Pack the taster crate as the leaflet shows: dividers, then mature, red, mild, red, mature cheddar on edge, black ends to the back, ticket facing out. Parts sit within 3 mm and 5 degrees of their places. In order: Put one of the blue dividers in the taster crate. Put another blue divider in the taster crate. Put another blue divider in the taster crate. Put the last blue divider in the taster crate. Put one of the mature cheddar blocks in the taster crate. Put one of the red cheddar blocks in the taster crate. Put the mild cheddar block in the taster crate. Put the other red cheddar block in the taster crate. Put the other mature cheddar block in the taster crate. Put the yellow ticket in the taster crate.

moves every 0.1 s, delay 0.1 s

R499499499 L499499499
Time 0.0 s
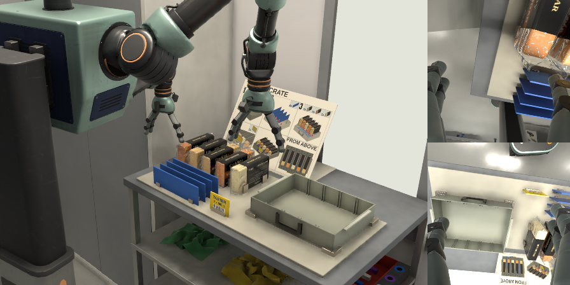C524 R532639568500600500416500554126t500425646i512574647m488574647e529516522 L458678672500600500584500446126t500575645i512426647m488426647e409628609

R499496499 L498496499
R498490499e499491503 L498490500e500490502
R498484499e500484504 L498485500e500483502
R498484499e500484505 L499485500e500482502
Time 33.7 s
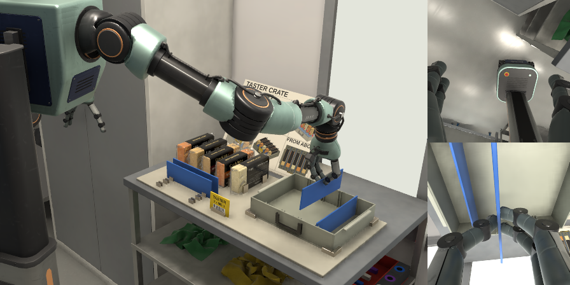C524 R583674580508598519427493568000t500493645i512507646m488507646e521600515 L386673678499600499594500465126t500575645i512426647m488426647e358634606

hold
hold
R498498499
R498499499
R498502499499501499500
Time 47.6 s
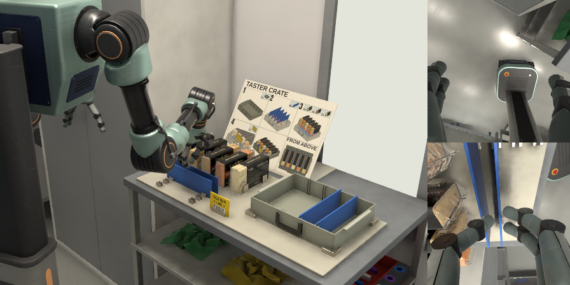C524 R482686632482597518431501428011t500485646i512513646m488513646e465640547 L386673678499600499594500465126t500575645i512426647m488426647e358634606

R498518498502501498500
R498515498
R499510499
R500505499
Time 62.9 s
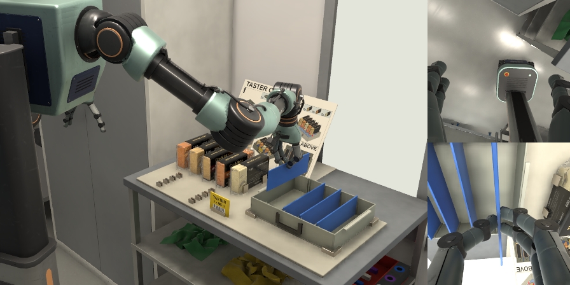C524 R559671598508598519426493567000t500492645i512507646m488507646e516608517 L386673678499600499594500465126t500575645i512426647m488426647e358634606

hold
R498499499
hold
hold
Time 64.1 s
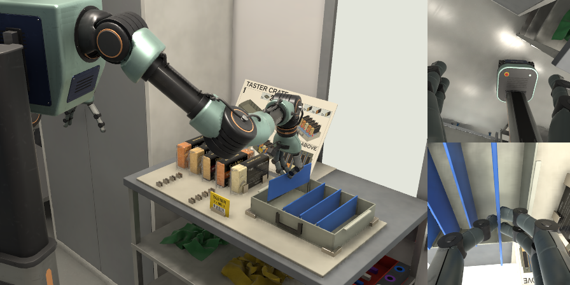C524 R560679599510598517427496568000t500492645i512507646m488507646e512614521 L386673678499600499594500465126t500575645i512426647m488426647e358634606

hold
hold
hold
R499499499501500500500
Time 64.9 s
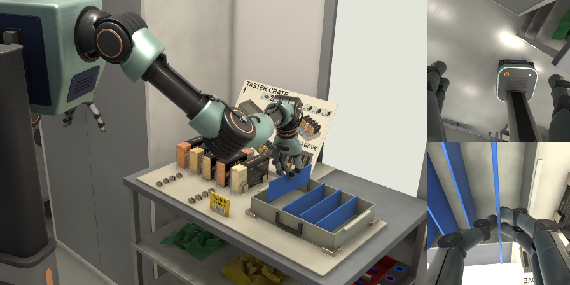C524 R560680599511598518427495568000t500492645i512507646m488507646e512614520 L386673678499600499594500465126t500575645i512426647m488426647e358634606

R498503499504500497500
R498505499503500497500
R498507499502500497500
R498510499502500498500
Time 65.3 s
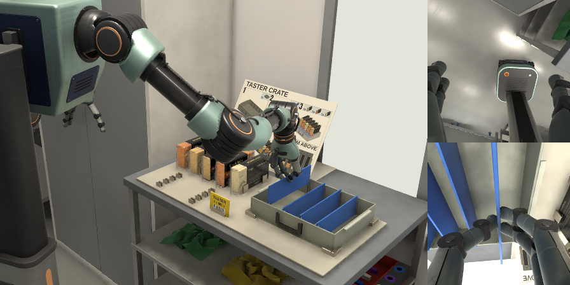C524 R559682598515596523427495568000t500492645i512507646m488507646e511614516 L386673677499600499594500465126t500575645i512426647m488426647e358634606

R499513499
R499516500
R499516500t500524486i500480489m500479489
R499513500
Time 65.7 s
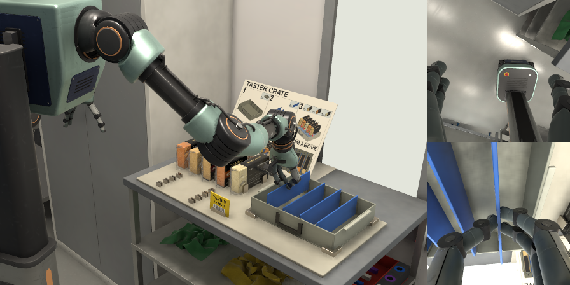C524 R559689598516596524427495568000t500492645i512507646m488507646e509617517 L386673678499600499594500465126t500575645i512426647m488426647e358634606

R499511500
R499507500
R499504500
hold
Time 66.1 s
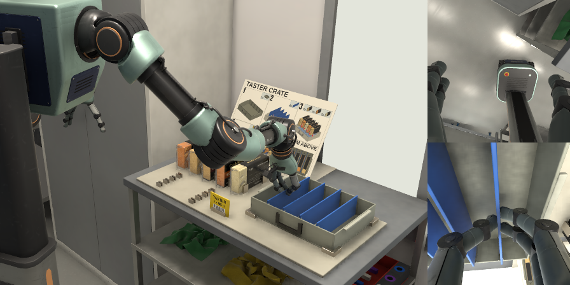C524 R559693598516596524427495568000t500492645i512507646m488507646e507619519 L386673678499600499594500465126t500575645i512426647m488426647e358634606

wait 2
Rt500519490i500485493m500484492
Rt500507497i500495498m500494498
R500499499t500499500i500501500m500501500
R500498499t500498500i500502500m500502500
R499493500t500497500i500503500m500503500
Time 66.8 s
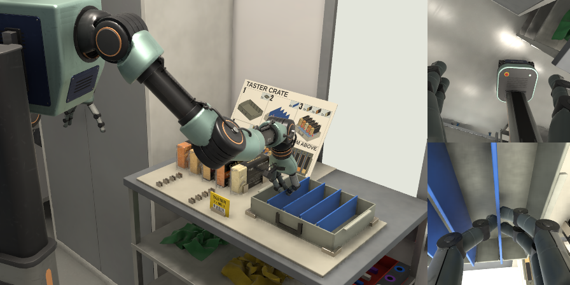C524 R559693598517596524427495568000t500491645i512508646m488508647e507619519 L386673678499600499594500465126t500575645i512426647m488426647e358634606

R498485501t500496500i500504500m500504500
R491475507t500488500i500512500m500512500
R483469516499500500500t500481500i500519500m500519499
R473475529
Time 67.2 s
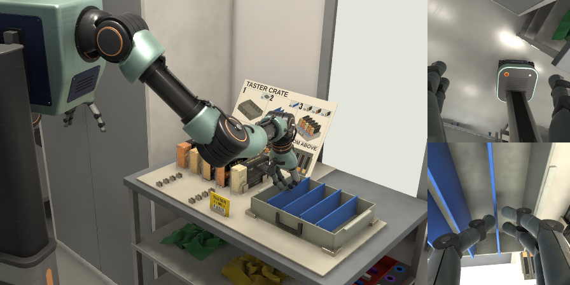C524 R558687600517596524427495568011t500485645i512513646m488514647e508617517 L386673678499600499594501465126t500575645i512426647m488426647e358634606

R466484539499500500500m500510500
R462491544
R461494545499500500500
R461496544498500500500m500501500
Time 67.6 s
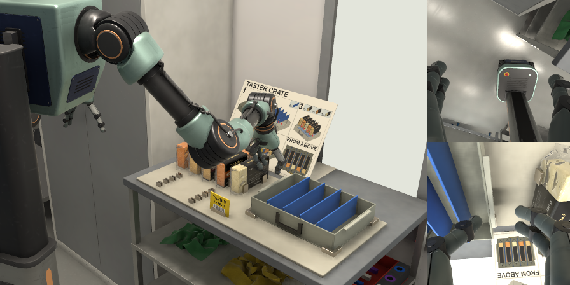C524 R545680615517596523427496568042t500470645i512529646m488529646e501625529 L386673678499600499594501465126t500575645i512426647m488426647e358634606

R460497545
R461499543499500500500
R461499544499500500500
R461499544
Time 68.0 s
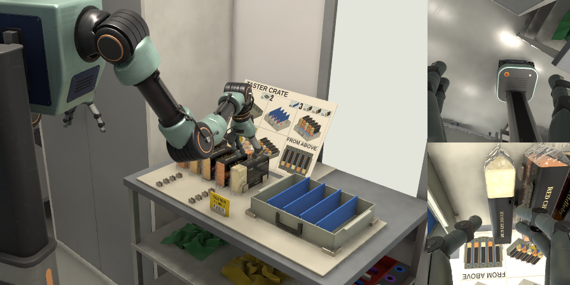C524 R528679635516596521427497568043t500469645i512530646m488530647e486632550 L386673678499600499594500465126t500575645i512426647m488426647e358634606

R462499543499500500500
R461499544499500500500
R462499543499500499500
R465499539499500499500
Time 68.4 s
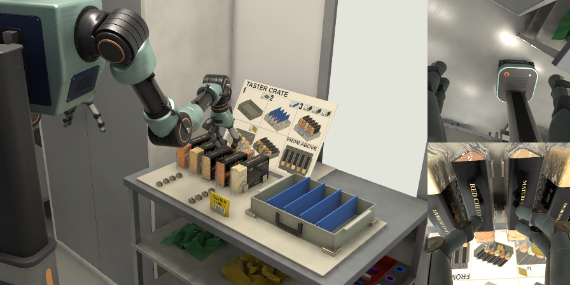C524 R511680655516597519427499568043t500469645i512530646m488530647e472630570 L386673678499600499594500465126t500575645i512426647m488426647e358634606

R469499534499500500500
R479499523
R488498513
R494498505
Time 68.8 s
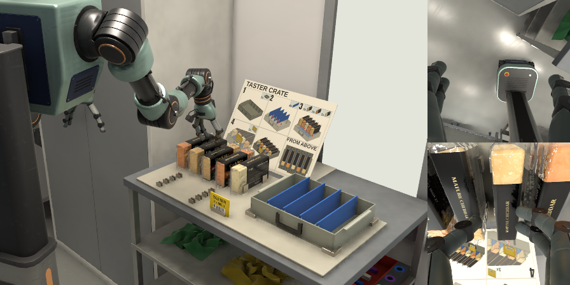C524 R498680670517597517427501568043t500469645i512530646m488530647e464623583 L385673678499600499594500465126t500575645i512426647m488426647e358634606

hold
hold
R500499499
hold
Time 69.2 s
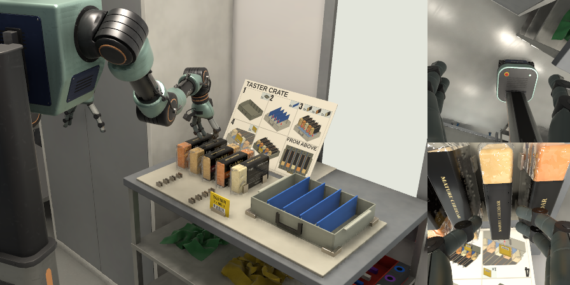C524 R497679671517597517427500568043t500469645i512530646m488530647e463622585 L386673678499600499594500465126t500575645i512426647m488426647e358634606

R500500499
R500504499
R500508499
R500513499
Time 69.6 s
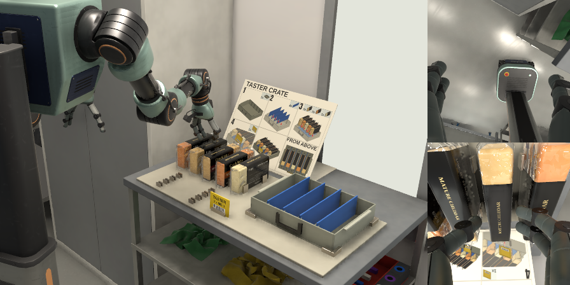C524 R497681671516597517427500568043t500469645i512530646m488530647e464621585 L386673678499600499594500465126t500575645i512426647m488426647e358634606

R500517499
R500515499
R500509499
hold
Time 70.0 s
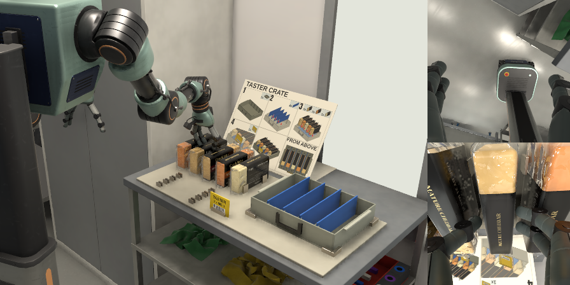C524 R497688672516597517427500568043t500469645i512530646m488530647e464621585 L386673678499600499594500465126t500575645i512426647m488426647e358634606

R499501498
R499501499500501500500i500501501
Ri500502501
hold
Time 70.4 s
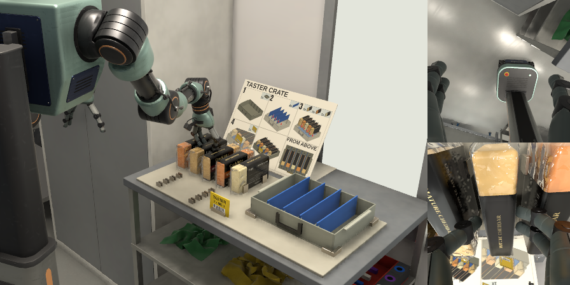C524 R497688671516597518428500569043t500469645i512528646m488530647e465621585 L386673677499600499594500465126t500575645i512426647m488426647e358634606

Rt500504500i500497500m500496500
Ri500496500m500490500
Rt500505500i500495500m500495500
Rt500501500i500500501m500500499
Rt500511497i500493498m500494498
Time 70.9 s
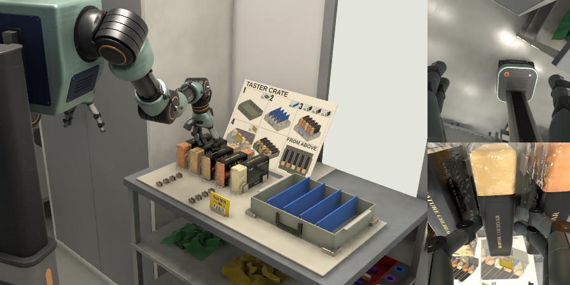C524 R497688672516597518427499569037t500472645i512526646m488526647e464620586 L386673678499600499594500465126t500575645i512426647m488426647e358634606

Rt500521492i500485495m500485495
R500499498t500528488i500479492m500479493
R500492498t500527489
R499482498i500479492m500479493
R500463500
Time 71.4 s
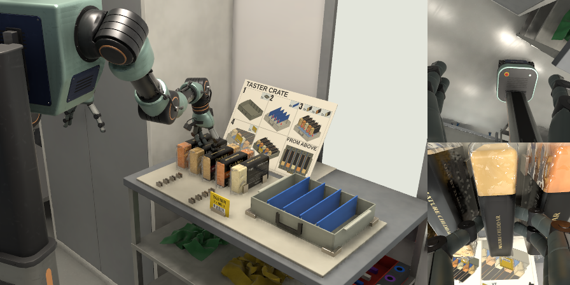C524 R497688671516597517428500569034t500474645i512525646m488525646e464621585 L386673678499600499594500465126t500575645i512426647m488426647e358634606

R500447498
R504440494
R510441488
R520456478
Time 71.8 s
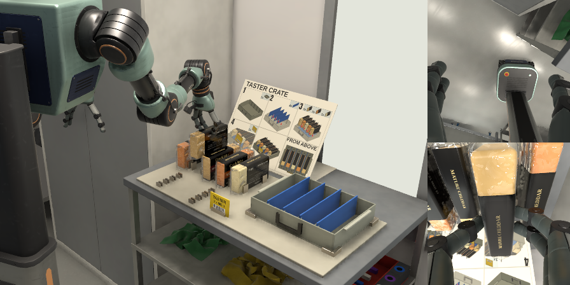C524 R498670671516597517427500569034t500474645i512525646m488525646e464622584 L386673678499600499594500465126t500575645i512426647m488426647e358634605

R530473468
R538488459
R543495455
R543498453
